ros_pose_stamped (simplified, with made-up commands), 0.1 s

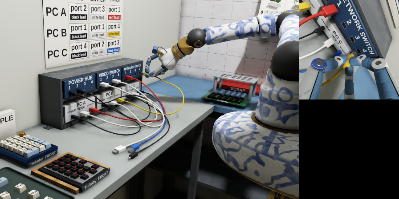R 615 -179 122, 76 9 -65, 39 -85 35, 8, tips 0 -13 146, 8 5 140, -12 7 146. Base. Camera -35 862 383, 50 -82 -29, -84 -54 6
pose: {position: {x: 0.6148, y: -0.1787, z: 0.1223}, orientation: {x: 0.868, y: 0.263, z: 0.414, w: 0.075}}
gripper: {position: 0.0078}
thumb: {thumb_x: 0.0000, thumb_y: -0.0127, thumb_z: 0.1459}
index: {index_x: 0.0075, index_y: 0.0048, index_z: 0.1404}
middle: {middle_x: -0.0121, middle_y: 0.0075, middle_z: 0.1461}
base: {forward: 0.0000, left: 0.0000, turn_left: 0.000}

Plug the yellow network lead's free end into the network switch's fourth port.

pose: {position: {x: 0.6169, y: -0.1790, z: 0.1216}, orientation: {x: 0.869, y: 0.259, z: 0.413, w: 0.082}}
gripper: {position: 0.0044}
thumb: {thumb_x: -0.0010, thumb_y: 0.0063, thumb_z: 0.1349}
index: {index_x: 0.0060, index_y: 0.0043, index_z: 0.1404}
middle: {middle_x: 0.0070, middle_y: -0.0150, middle_z: 0.1281}
